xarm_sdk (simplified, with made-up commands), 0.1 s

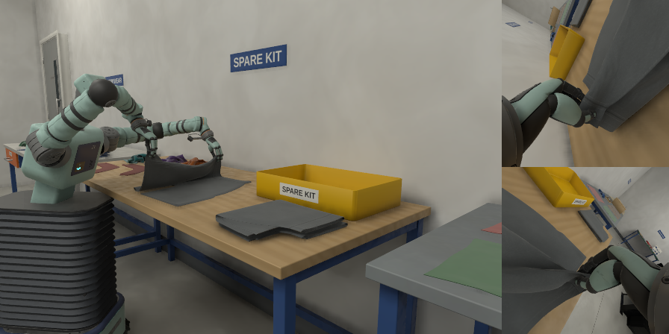R 448 -39 164, 2 -1 -100, 80 -61 2, 0, tips 14 32 104, 19 44 105, 3 45 104. L 657 320 95, 17 19 -97, -74 68 0, 2, tips 15 -32 103, 18 -47 104, 4 -45 105. Base. Camera 948 -1467 349, -7 98 -16, 100 7 0
right.set_servo_cartesian([447.6, -39.0, 163.8, 178.6, -0.2, 52.8])
right.set_gripper_position(0)
right.move_thumb(13.5, 32.2, 103.9)
right.move_index(18.6, 44.3, 105.5)
right.move_middle(2.8, 45.3, 104.4)
left.set_servo_cartesian([656.9, 320.0, 95.5, 179.9, 14.8, -132.5])
left.set_gripper_position(18)
left.move_thumb(14.5, -32.0, 103.3)
left.move_index(18.5, -47.4, 104.3)
left.move_middle(3.6, -45.3, 105.4)
base.move(0.0, 0.0, 0.0)

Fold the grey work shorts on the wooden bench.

right.set_servo_cartesian([447.4, -39.1, 164.1, 178.6, -0.1, 52.7])
right.move_thumb(15.7, 57.4, 91.8)
right.move_index(15.7, 27.1, 97.1)
right.move_middle(3.7, 37.7, 100.4)
left.set_servo_cartesian([648.8, 327.2, 95.6, 179.8, 14.7, -132.6])
left.set_gripper_position(0)
left.move_thumb(15.6, -55.0, 92.2)
left.move_index(16.5, -33.6, 98.5)
left.move_middle(4.3, -35.8, 100.1)
base.move(6.8, -6.8, 0.0)
